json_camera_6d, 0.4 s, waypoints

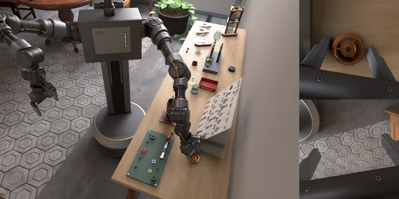R -523 34 1081, -3 71 70, -41 63 -66, 110. L 245 315 1148, 38 83 41, -58 56 -59, 69. Base. Camera 1764, 3 -71 -70
{"right": {"position": [-0.523, 0.034, 1.081], "rotation": [0.911, 0.309, -0.272, -0.410, 0.632, -0.657], "gripper": 0.110}, "left": {"position": [0.245, 0.315, 1.148], "rotation": [0.720, 0.019, -0.694, -0.583, 0.559, -0.590], "gripper": 0.069}, "base": [0.000, 0.000, 0.000]}

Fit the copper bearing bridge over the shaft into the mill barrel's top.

{"right": {"position": [-0.523, 0.034, 1.081], "rotation": [0.911, 0.309, -0.272, -0.410, 0.632, -0.658], "gripper": 0.110}, "left": {"position": [0.245, 0.317, 1.150], "rotation": [0.719, 0.018, -0.694, -0.583, 0.558, -0.590], "gripper": 0.051}, "base": [0.000, 0.000, 0.000]}
